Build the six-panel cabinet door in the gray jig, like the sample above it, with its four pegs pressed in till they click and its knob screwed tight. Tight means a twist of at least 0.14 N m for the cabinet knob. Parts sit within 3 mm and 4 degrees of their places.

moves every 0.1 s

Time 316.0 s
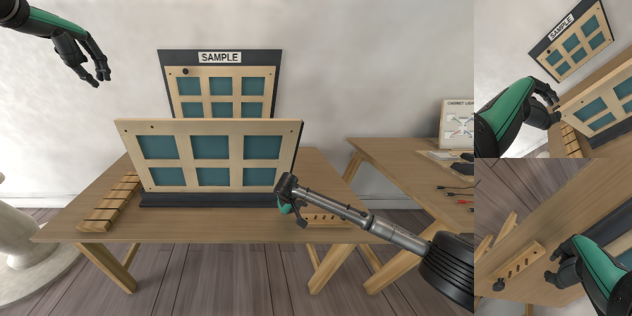C534 R565632353582547531445581520012t515528624i515566626m506543574r490541566l479539559e595578277 L418518355500595530494530405017t515469624i524437625m506437625r490460566l479461559e387542270 E500528

R508503505509524518500
R508503505509524518500
R509503504509525517500
R510503504509525517500e510501490
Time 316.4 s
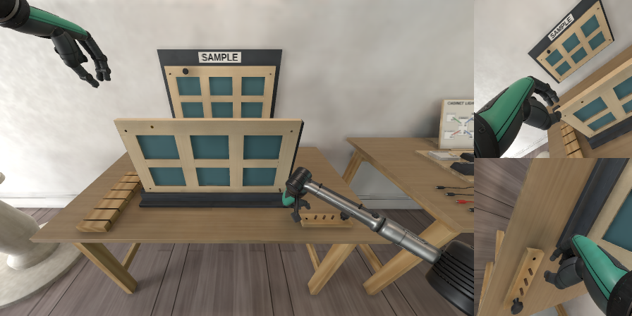C534 R568634354574566509440560552012t515528624i515566626m506543574r490541566l479539559e597580273 L418518355500595530494530405017t515469624i524437625m506437625r490460566l479461559e387542270 E500528

R511502503509524518500
R512500503509524519500
R512499501509524519500
R513498500509524519500
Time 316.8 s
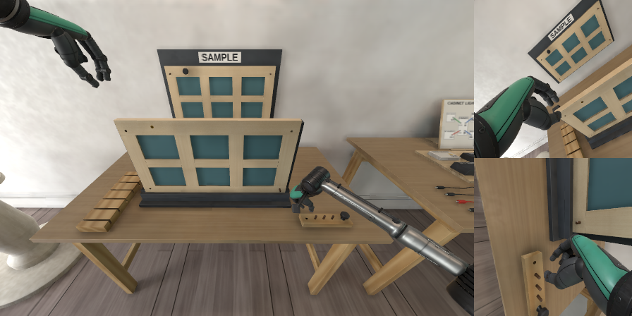C534 R572635355553584495451535580012t515528624i515566626m506543574r490541566l479539559e602581267 L418518355500595530494530405017t515469624i524437625m506437625r490460566l479461559e387542270 E500528

R514496499509524519500
R516494497508523519500
R516492495508523519500
R517491494509523520500
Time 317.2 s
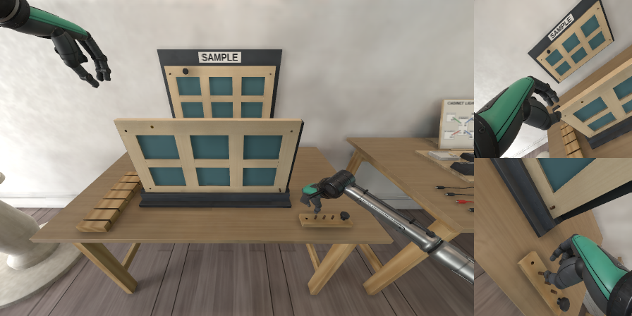C534 R578633353524597493476513596012t515528624i515566626m506543574r490541566l479539559e609582258 L418518355500595530494530405017t515469624i524437625m506437625r490460566l479461559e387542270 E500528

R515498494508521518500
R513508494506518515500
R508513496504511510500
R504513499
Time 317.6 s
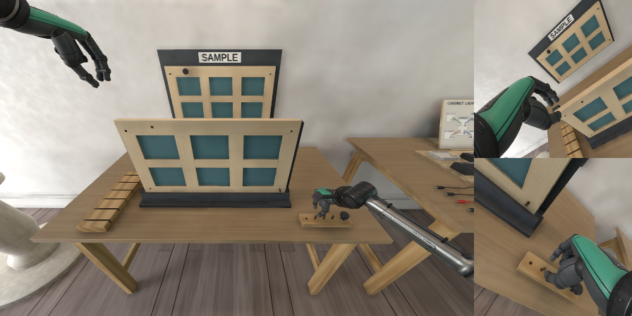C534 R582635351501600500500500600012t515528624i515566626m506543574r490541566l479539559e614582248 L418518355500595530494530405017t515469624i524437625m506437625r490460566l479461559e387542270 E500528

R500508500
R499503500500500500500
hold
hold
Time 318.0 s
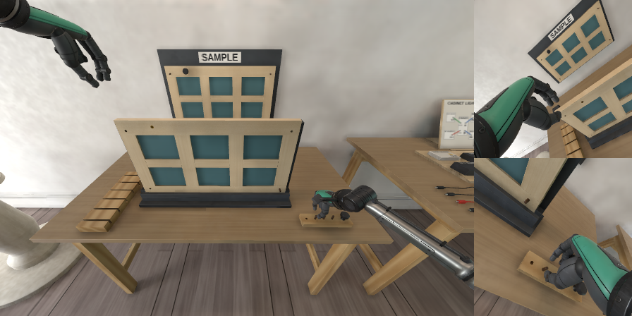C534 R582638351500600500500500600012t515528624i515566626m506543574r490541566l479539559e613582248 L418518355500595530494530405017t515469624i524437625m506437625r490460566l479461559e387542270 E500528

R501505499
R501511499500500499500t500502500i500496500
R501514500t500504500i500494500
R501513500t500504500i500494500
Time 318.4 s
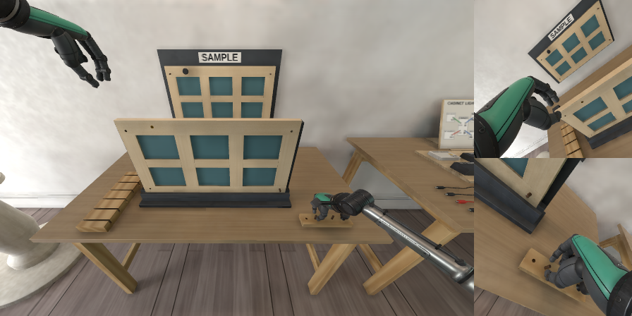C534 R583642351501600500500500600008t515530624i515562626m506543574r490541566l479539559e613584248 L418518355500595530494530405017t515469624i524437625m506437625r490460566l479461559e387542270 E500528

Rt500504500i500494500
R500502499t500504500i501494500
Rt500504500i501493500
Rt500504500i501493499
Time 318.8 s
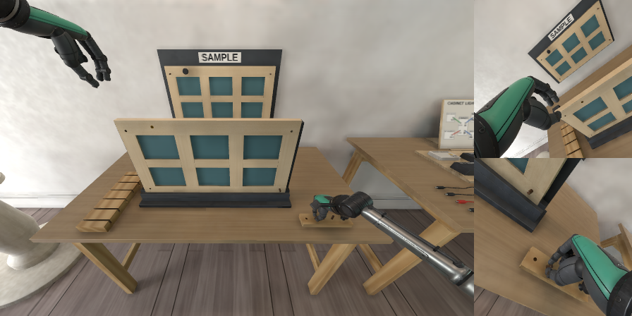C534 R583644351501600500500500600000t515535624i516555626m506543574r490541566l479539559e612584248 L418518355500595530494530405017t515469624i524437625m506437625r490460566l479461559e387542270 E500528

Rt500504500
Rt500502499
Rt501504498i501494498m500500497r500500498l500500498
Rt501505498r500500497
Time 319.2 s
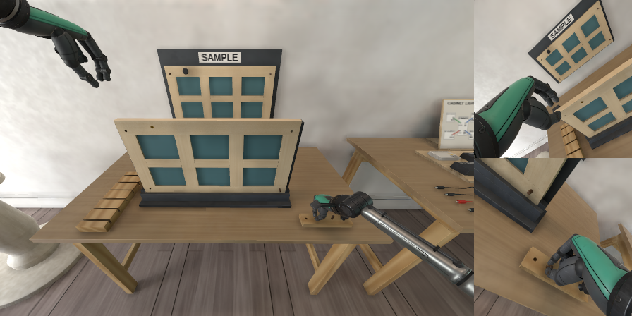C534 R583644351501600500500500600000t515535624i516553626m506544573r490541565l479539558e612584248 L418518355500595530494530405017t515469624i524437625m506437625r490460566l479461559e387542270 E500528

R500499500m500500497l501500497
R500495500m500500497r500500497l501501498
R500490500
R500485500
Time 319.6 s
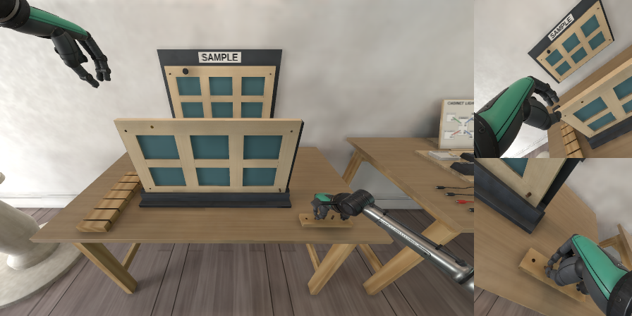C534 R583641351501600500500500600000t515535624i516553626m506544569r491541561l479540556e613584248 L418518355500595530494530405017t515469624i524437625m506437625r490460566l479461559e387542270 E500528

R500481500m500500499r499501499l500500499
R501476500
R500471499
R497468497504498499500
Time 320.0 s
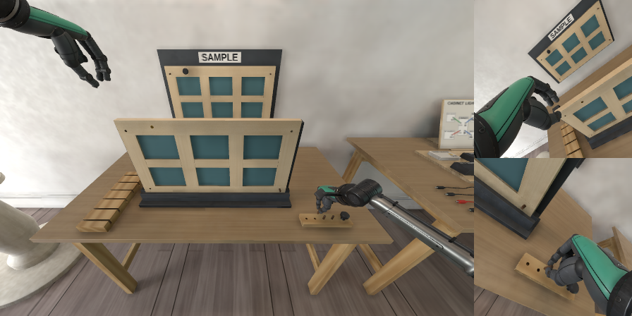C534 R583630351501600502500498600000t515535624i516553626m506544569r490541561l479540555e615580248 L418518355500595530494530405017t515469624i524437625m506437625r490460566l479461559e387542270 E500528

R495466495509497498500
R491463492514495497500e516480483
R487459491520494496500
R482461492524497497500
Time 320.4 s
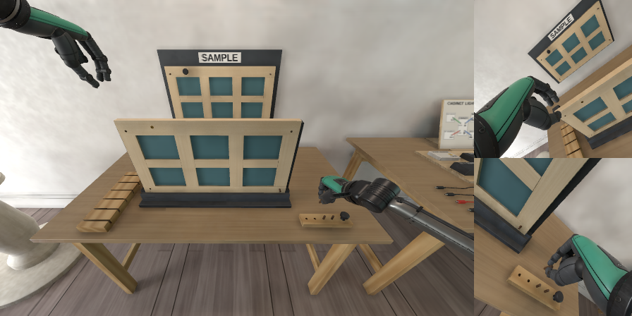C534 R578613349506596527492474596000t515535624i516553626m506544569r490541561l479540555e621573241 L418518355500595530494530405017t515469624i524437625m506437625r490460566l479461559e387543270 E500528

R479465496526500499500
R478470500526502500500
R478475502525504500500
R479478504525505501500
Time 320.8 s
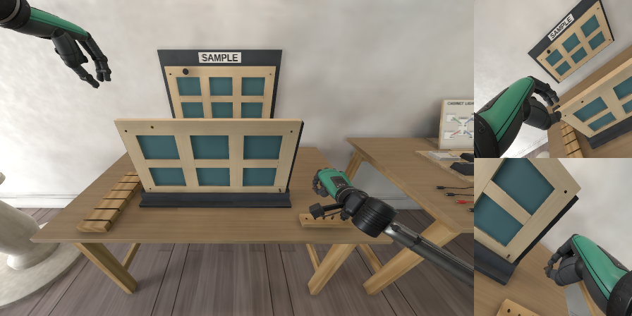C534 R568599350508579560495440580000t515535624i516553626m506544569r490541561l479540555e619578234 L418518355500595530494530405017t515469624i524437625m506437625r490460566l479461559e387543270 E500528

R480479505525505502500
R481479505525505502500
R481478506525505501500e459543494
R481475508525503501500e459536498
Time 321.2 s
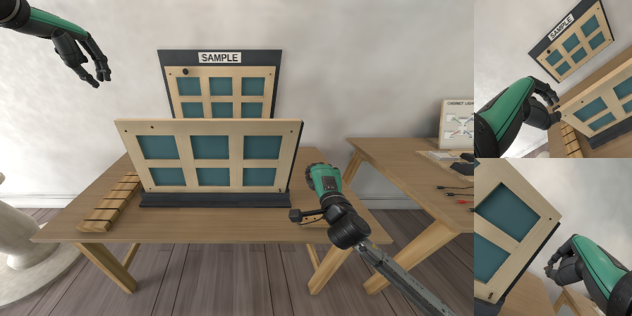C534 R560588353511553584501415553000t515535624i516553626m506544569r490541561l479540555e605597231 L418518355500595530494530405017t515469624i524437625m506437625r490460566l479461559e387542270 E500528

R482473509524501502500e460530501
R484470510524499501500e465523505
R485467511524497501500e474515512
R486465512523495500500e486506520
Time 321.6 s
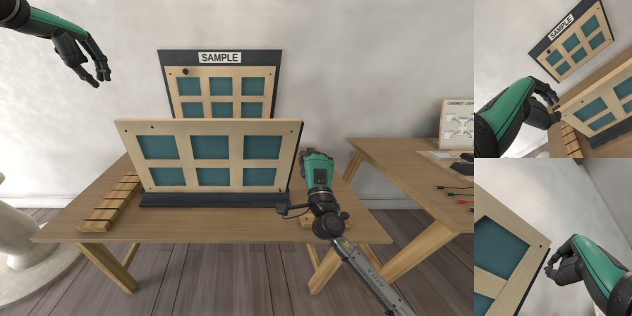C534 R553573358507521598501402521000t515535624i516553626m506544569r490541561l479540555e591607233 L418518355500595530494530405017t515469624i524437625m506437625r490460566l479461559e387542270 E500528

R487465514521494500500e497497527
R491473517516495500500e501493529
R495484519510497500500e500493526
R498493516504498500500e499495518
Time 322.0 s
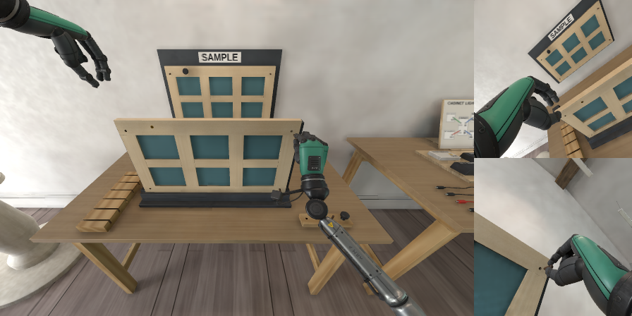C534 R549563366501500600500400500000t515535624i516553626m506544569r490541561l479540555e590605245 L418518355500595530494530405017t515469624i524437625m506437625r490460566l479461559e387542270 E500528

R500497511e498497510
R500500505
R500500502
hold
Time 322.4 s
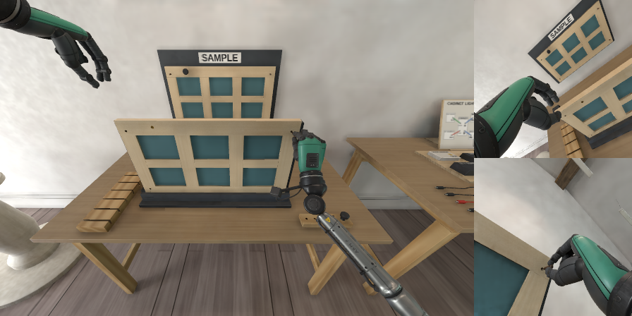C534 R549563368501500600500400500000t515535624i516553626m506544569r490541561l479540555e590604248 L418518355500595530494530405017t515469624i524437625m506437625r490460566l479461559e387543270 E500528

hold
hold
R499499500500502500500
R498499502501504499500
R497500504501505499500
